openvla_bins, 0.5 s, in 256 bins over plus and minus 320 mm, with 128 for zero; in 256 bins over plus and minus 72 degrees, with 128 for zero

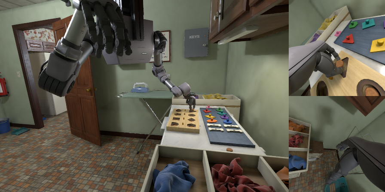R -78 -100 328, 5 97 22, 64 14 -75, 96, tips 15 -12 123, 26 105 124, 5 106 125, -16 106 122, -40 102 103. L 405 106 1248, 7 97 24, -65 23 -73, 12, tips 15 -27 124, 22 -65 126, 5 -43 68, -12 -41 60, -27 -39 54. Base. Camera 460, -5 -97 -22

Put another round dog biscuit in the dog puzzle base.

128 128 128 128 128 128 255 128 128 128 128 128 128 128 128 128 128 128 128 128 128 128 128 129 129 128 127 127 0 128 128 128 128 128 128 128 128 128 128 128 128 128 128 128 128 128 128
